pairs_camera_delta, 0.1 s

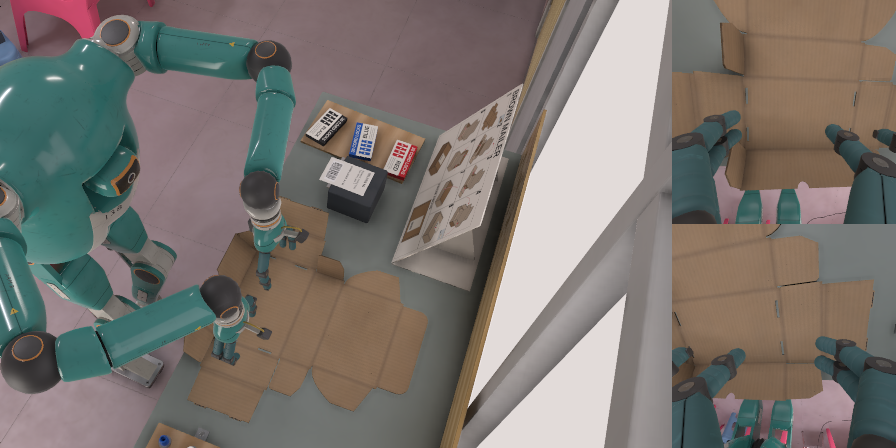R -193 223 1329, 1 43 90, -39 83 -39, 76, tips 0 -52 146, 12 41 143, -12 41 143. L -126 84 1412, 7 63 78, -34 75 -57, 94, tips 0 56 146, 12 -56 147, -12 -56 147. Base. Camera 1358, 6 -53 -84

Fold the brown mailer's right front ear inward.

R: position x=-56 y=-10 z=-5 rotation rx=+11.1 ry=+6.2 rz=+0.5 grip=-17 thumb thumb_x=+0 thumb_y=+9 thumb_z=-3 index index_x=+0 index_y=-8 index_z=-10 middle middle_x=+0 middle_y=-8 middle_z=-10 | L: position x=-6 y=+27 z=+28 rotation rx=+2.8 ry=+2.7 rz=-2.2 grip=-5 thumb thumb_x=+0 thumb_y=-1 thumb_z=+0 index index_x=+0 index_y=+1 index_z=+0 middle middle_x=+0 middle_y=+1 middle_z=+0 | base forward=+0 left=+0 turn_left=+0.0
